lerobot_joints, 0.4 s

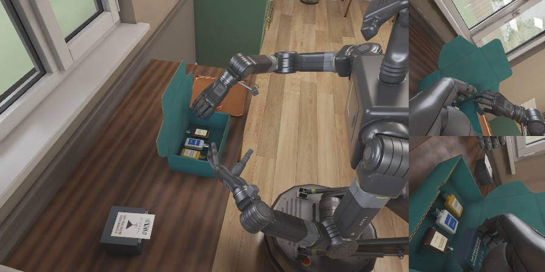R joints 71 30 -55 101 52 -63 -28, 605 -52 847, 55 -9 -83, 23 97 5, 53, tips 14 15 124, 21 83 125, 4 84 125, -12 78 122, -27 80 109. L joints 13 12 20 117 93 -68 40, 459 173 907, 1 -99 13, -100 0 3, 96, tips 15 12 123, 21 -106 124, 4 -106 125, -13 -107 122, -28 -104 102. Torso joints 171. Base. Camera 387 760 1590, 18 -66 -73, -97 -25 -2
{"right_j1.pos": 70.6, "right_j2.pos": 29.8, "right_j3.pos": -54.7, "right_j4.pos": 101.0, "right_j5.pos": 52.0, "right_j6.pos": -63.4, "right_j7.pos": -28.2, "right_grip.pos": 55, "right_thumb_x.pos": 14.4, "right_thumb_y.pos": 15.1, "right_thumb_z.pos": 124.4, "right_index_x.pos": 21.0, "right_index_y.pos": 82.7, "right_index_z.pos": 125.2, "right_middle_x.pos": 4.0, "right_middle_y.pos": 83.6, "right_middle_z.pos": 124.9, "right_ring_x.pos": -12.4, "right_ring_y.pos": 77.9, "right_ring_z.pos": 122.0, "right_little_x.pos": -27.5, "right_little_y.pos": 79.9, "right_little_z.pos": 109.3, "left_j1.pos": 13.2, "left_j2.pos": 11.5, "left_j3.pos": 19.7, "left_j4.pos": 116.8, "left_j5.pos": 92.9, "left_j6.pos": -67.7, "left_j7.pos": 39.7, "left_grip.pos": 100, "left_thumb_x.pos": 15.0, "left_thumb_y.pos": 12.0, "left_thumb_z.pos": 123.1, "left_index_x.pos": 21.1, "left_index_y.pos": -105.6, "left_index_z.pos": 124.2, "left_middle_x.pos": 4.0, "left_middle_y.pos": -106.2, "left_middle_z.pos": 125.3, "left_ring_x.pos": -12.6, "left_ring_y.pos": -106.9, "left_ring_z.pos": 121.5, "left_little_x.pos": -28.1, "left_little_y.pos": -104.4, "left_little_z.pos": 102.2, "t1.pos": 171.4, "forward.pos": 0.0, "left.pos": 0.0, "turn_left.pos": 0.0}

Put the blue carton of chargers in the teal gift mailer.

{"right_j1.pos": 68.8, "right_j2.pos": 25.6, "right_j3.pos": -57.3, "right_j4.pos": 90.6, "right_j5.pos": 62.8, "right_j6.pos": -55.0, "right_j7.pos": -48.1, "right_grip.pos": 40, "right_thumb_x.pos": 15.2, "right_thumb_y.pos": 28.3, "right_thumb_z.pos": 123.0, "right_index_x.pos": 20.8, "right_index_y.pos": 74.5, "right_index_z.pos": 124.7, "right_middle_x.pos": 4.0, "right_middle_y.pos": 78.3, "right_middle_z.pos": 124.0, "right_ring_x.pos": -12.4, "right_ring_y.pos": 77.7, "right_ring_z.pos": 122.0, "right_little_x.pos": -27.4, "right_little_y.pos": 79.8, "right_little_z.pos": 109.3, "left_j1.pos": 13.2, "left_j2.pos": 11.5, "left_j3.pos": 19.7, "left_j4.pos": 116.9, "left_j5.pos": 92.9, "left_j6.pos": -67.7, "left_j7.pos": 39.7, "left_grip.pos": 100, "left_thumb_x.pos": 15.0, "left_thumb_y.pos": 11.9, "left_thumb_z.pos": 123.1, "left_index_x.pos": 21.1, "left_index_y.pos": -105.6, "left_index_z.pos": 124.3, "left_middle_x.pos": 4.0, "left_middle_y.pos": -106.2, "left_middle_z.pos": 125.3, "left_ring_x.pos": -12.6, "left_ring_y.pos": -106.9, "left_ring_z.pos": 121.5, "left_little_x.pos": -28.1, "left_little_y.pos": -104.4, "left_little_z.pos": 102.2, "t1.pos": 171.4, "forward.pos": 0.0, "left.pos": 0.1, "turn_left.pos": 0.0}
